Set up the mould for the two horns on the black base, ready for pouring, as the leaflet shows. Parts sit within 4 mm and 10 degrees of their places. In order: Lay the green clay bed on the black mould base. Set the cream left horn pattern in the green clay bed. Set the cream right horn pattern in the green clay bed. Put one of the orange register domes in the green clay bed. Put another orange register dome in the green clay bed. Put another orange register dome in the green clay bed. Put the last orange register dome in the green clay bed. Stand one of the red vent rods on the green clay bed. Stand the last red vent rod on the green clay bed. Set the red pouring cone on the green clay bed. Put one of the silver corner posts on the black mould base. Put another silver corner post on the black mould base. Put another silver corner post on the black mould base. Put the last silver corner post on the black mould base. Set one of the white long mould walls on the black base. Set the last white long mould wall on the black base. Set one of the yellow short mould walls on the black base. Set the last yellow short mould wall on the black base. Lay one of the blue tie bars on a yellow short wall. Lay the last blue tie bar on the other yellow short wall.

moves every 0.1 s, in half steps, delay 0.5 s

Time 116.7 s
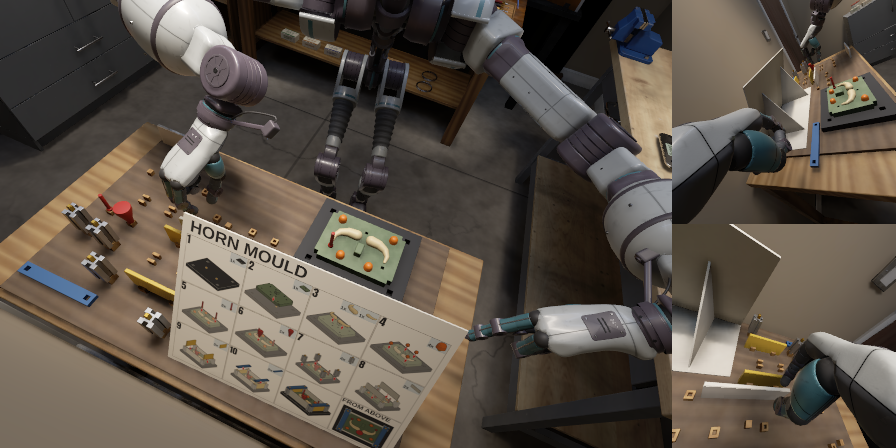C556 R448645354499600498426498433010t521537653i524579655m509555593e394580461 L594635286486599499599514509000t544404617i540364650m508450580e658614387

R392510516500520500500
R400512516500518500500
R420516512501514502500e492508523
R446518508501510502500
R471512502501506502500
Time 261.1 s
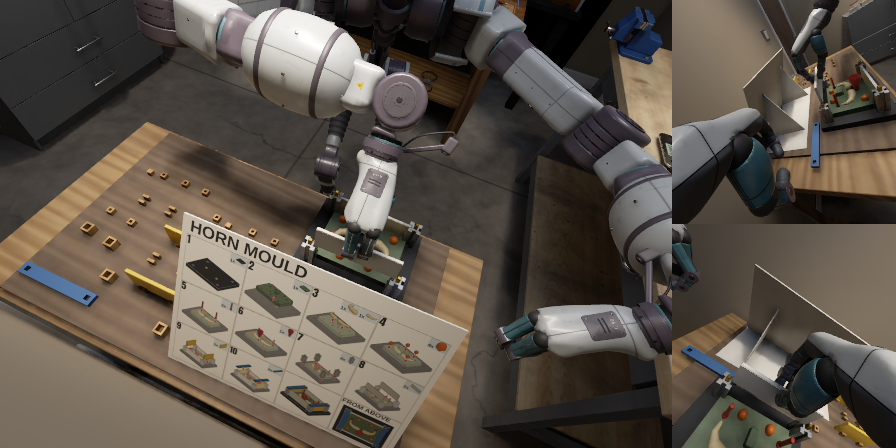C556 R526635329497600493462492408002t521547653i533570654m510569654e437580412 L594635286486599499599514509008t524462633i526421635m509446593e659609387

R499510498
R500512500
R500510500
R501510502
R500510500
R500512500
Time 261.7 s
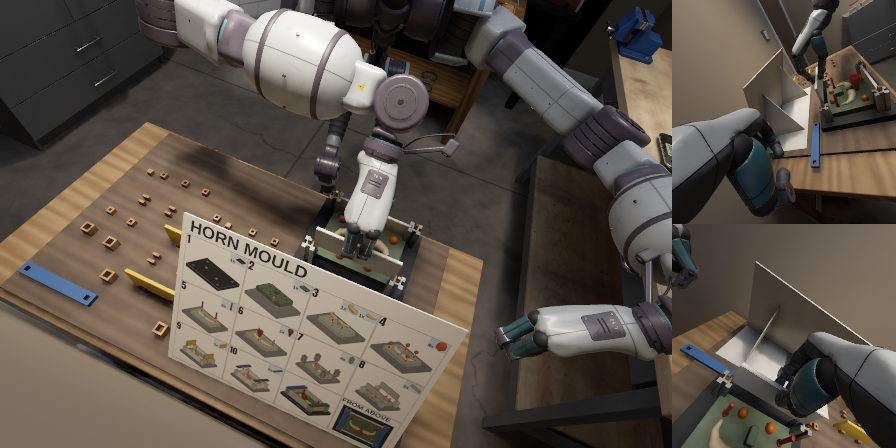C556 R526636329496600494461493408002t521547653i533570654m510569654e437581412 L594635286486599499599514509008t524462633i526421635m509446593e659609387

R500510500
R500510500
R500510500
R500512500
R500512500
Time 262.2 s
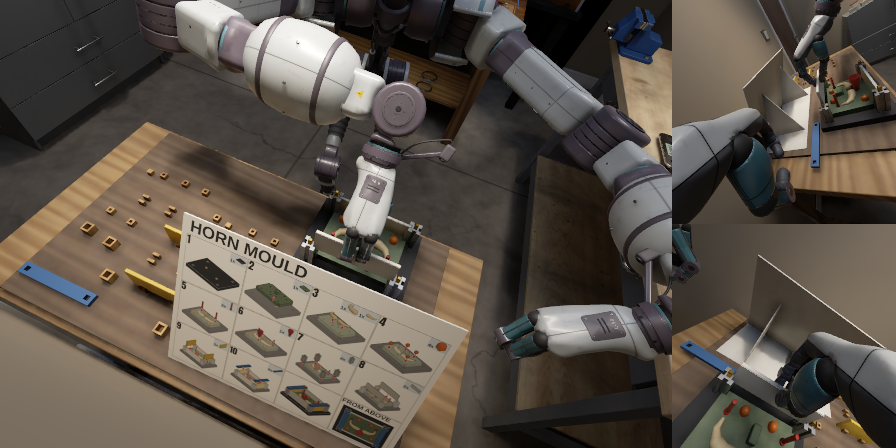C556 R526639329496600494461493408002t521547653i533570654m510569654e437582412 L593635286487599499599514509008t524462633i526421635m509446593e659609387

R500512500
R500510500
R500510500
R500510500e502496499
R500512500e502496499
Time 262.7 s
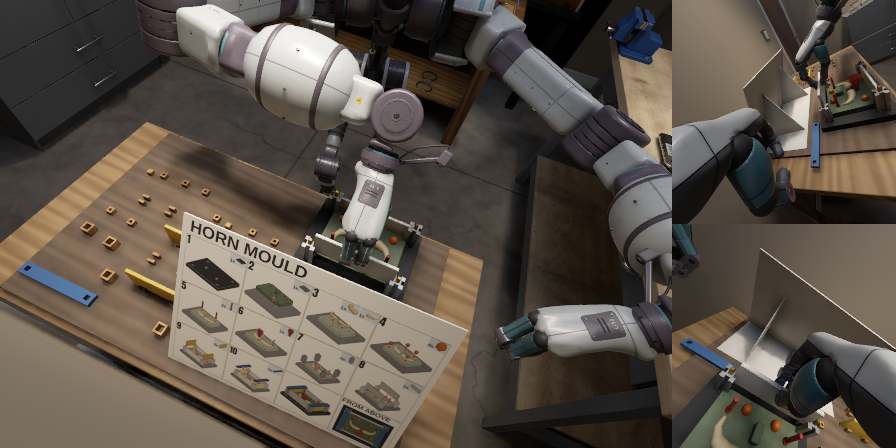C556 R526642329496600494461493408002t521547653i533570654m510569654e437585411 L593635286487599499599514509008t524462633i526421635m509446593e659609387

R500510500e500500500
R500510500e498506501
R499510502 Le500500500
R498512501
R500514500
